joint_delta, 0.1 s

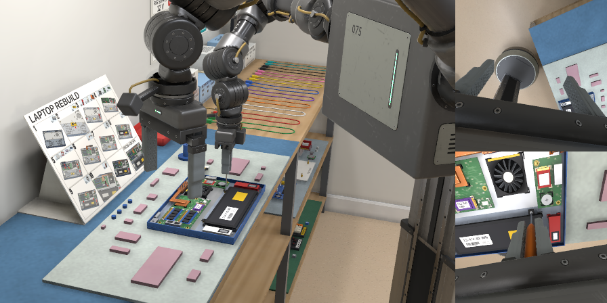R joints 15 92 -59 126 -51 -23 -33, 225 -505 90, 0 0 -100, -51 -86 0, 14. L joints 132 6 -138 100 -42 35 -159, 531 123 371, 0 0 -100, 34 -94 0, 110. Torso joints 842. Base. Camera 742 981 766, -31 -88 -37, -95 31 4

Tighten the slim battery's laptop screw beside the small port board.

R497499506500495502178486 B500500500
